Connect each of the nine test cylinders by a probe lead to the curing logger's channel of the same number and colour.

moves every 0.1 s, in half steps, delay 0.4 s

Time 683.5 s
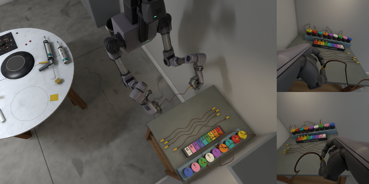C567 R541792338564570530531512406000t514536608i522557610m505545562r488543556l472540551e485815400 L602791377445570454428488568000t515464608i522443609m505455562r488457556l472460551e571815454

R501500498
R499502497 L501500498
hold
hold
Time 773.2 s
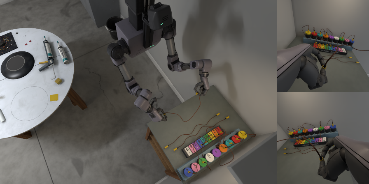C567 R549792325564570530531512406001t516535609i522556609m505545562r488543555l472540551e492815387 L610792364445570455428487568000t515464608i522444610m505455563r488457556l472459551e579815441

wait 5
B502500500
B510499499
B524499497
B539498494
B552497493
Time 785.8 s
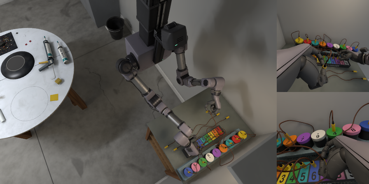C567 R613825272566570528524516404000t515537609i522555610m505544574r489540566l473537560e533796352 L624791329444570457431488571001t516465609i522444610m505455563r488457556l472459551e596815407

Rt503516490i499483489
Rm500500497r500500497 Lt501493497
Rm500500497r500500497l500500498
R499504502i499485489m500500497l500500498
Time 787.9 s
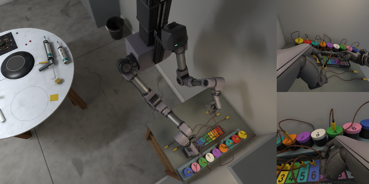C567 R614826273566570528524515404000t515539606i521553609m505545563r488542556l472540551e533797353 L624791329444570457431488571001t516465609i522444610m505455563r488457556l472459551e596816407

hold
R500504500t503513494i499487491m500500501l500500501
R500500500t502504498i500496496m500499505r500499504l500499504
Rt502495501i501507499m500500506r500500507l501498507
R498496499t501491502i501510500m500498508r500498509l500499506
R485486494t501490503i501511501m500500507r500498507l500499505
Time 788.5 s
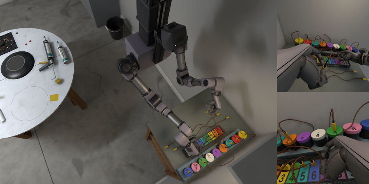C567 R614826273566570528524516404000t514539607i521553609m505545563r488542556l472540551e533796352 L624791329444570457431488571001t516465609i522444610m505455563r488457556l472459551e596815407

R469476489t500493501i501506501
R460462486t500498500l500499502
R461454487i500499500m500500501
R476464490
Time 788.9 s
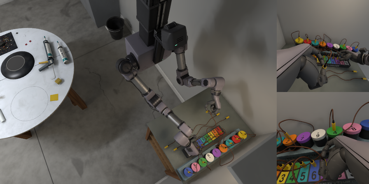C567 R613825272566570528524516404005t515532608i522562609m505543572r489540565l473538558e532796352 L624791329444570457431488571001t516465609i522444610m505455563r488457556l472459551e596815407

hold
hold
hold
R484490507 L511494465500490500500
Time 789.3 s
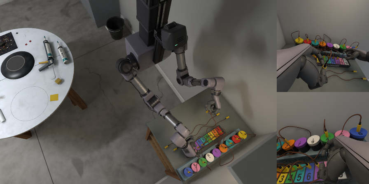C567 R605817270566570528524516404009t515529608i522563609m505544574r489540566l473537560e529798350 L624791329443570457431488571001t516465609i522444610m505455563r488457556l472459551e596815407

R465480517500498500500 L521490429499478502500
R444470525 L525486406497470501500t501492496
R430462533498498499500 L526486400497468501500t501490495i499509494
R420456539498498499500 L528486396497466501500t501488494i499511493
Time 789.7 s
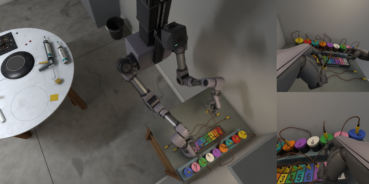C567 R604816270566570528524516404009t515530608i522563609m505544574r489540566l473537560e529799351 L625791327445570455429488569001t516465609i522444609m505455563r488457556l472459551e595814405

R418454540500496500500 L528488396498464499500t502487493i499512492
R416452541500496500500 L527492395498462499500t503485493i499513491
R417454542500496500500 L523498398498462499500t504484492i499515490
R415454546498496499500 L522508404498460499500
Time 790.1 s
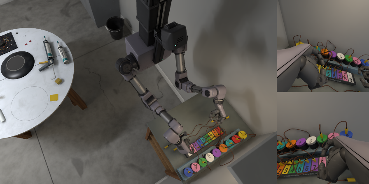C567 R588807278566570528525514404008t515530608i522563609m505544574r489540566l473537560e524806355 L632788303456569442414487550000t514464608i522444610m505455563r488457556l472459551e589805392

R420456541 L518520413498460499500
R429460538499496502500 L515536423497460501500
R445468530 L511548434496462500500
R468480519500498500500 L506558455497474498500
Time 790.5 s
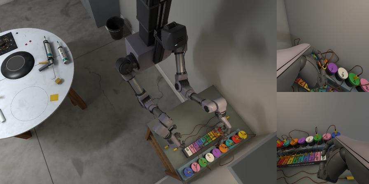C567 R571797287566570528527512404008t515530608i522563609m505544574r489540566l473537560e515813357 L638789283473568432404487525000t514464608i522444610m505455563r488457556l472459551e586794381

L498558476498488499500
L499540490t504486493i499513491
Lt503491496i499509494l500500499
Lt502493497i499507496
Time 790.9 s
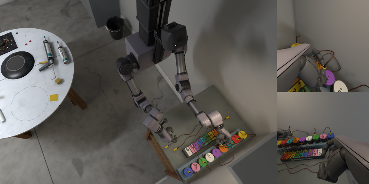C567 R561792292565571528528512405008t515530608i522563609m505544574r489540566l473537560e508815356 L640797271488567427401488505000t514464608i522444610m505455563r488457556l472459551e585786377

L500502500
L499502497
L498506487497500501500i499507495
L498510476
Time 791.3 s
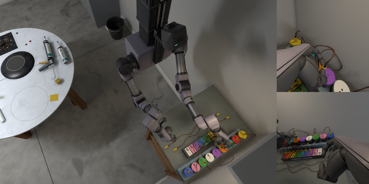C567 R561791292565570528528512405008t515530608i522563609m505544574r489540566l473537560e507815356 L640802270489567427401488504000t515464609i522444610m505455563r488457556l472459550e585786377

L498516468495500501500
L496516467495500501500
L497514477
L498512487t502492496l500500501
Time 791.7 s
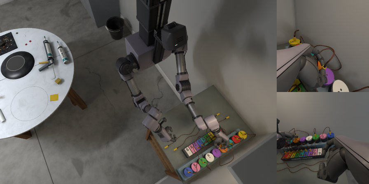C567 R561792292565570528528512405008t515530608i522563609m505544574r489540566l473537560e507815355 L640804267489566426401487504000t515464609i522444610m505455563r488457556l472459550e586785376

L500512493
L499510497
L500508500
L500508500
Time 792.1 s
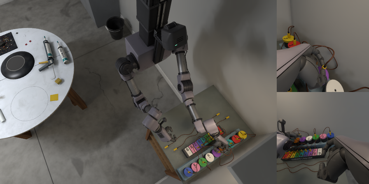C567 R561792292565570528528512405008t515530608i522563609m505544574r489540566l473537560e507815355 L639807262488565425401487504000t515464608i522444609m505455563r488457556l472459550e587780374

L500506500
L502506501
hold
Lt501491496i499509496
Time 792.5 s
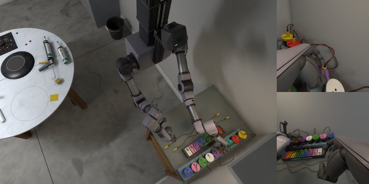C567 R561792292565570528528512405008t515530608i522563609m505544574r489540566l473537560e507815355 L639809262488565425401487504000t515464608i522443609m505455563r488457556l472459551e588779374

Lt501490495i499510495
Lt502488494i499512493
Lt503484492i499515491
Lt504477486i498521484r500500501l500501500
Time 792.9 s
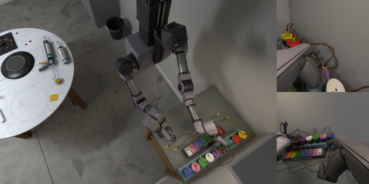C567 R561792292565570528528512405008t515530608i522563609m505544574r489540566l473537560e507815356 L639809262488564424401487504000t515464608i522444610m505455563r488457556l472459551e588779374

Lt505474483i498524481
L499506502t505473482i498524480
L499510502
L498514503r500500499
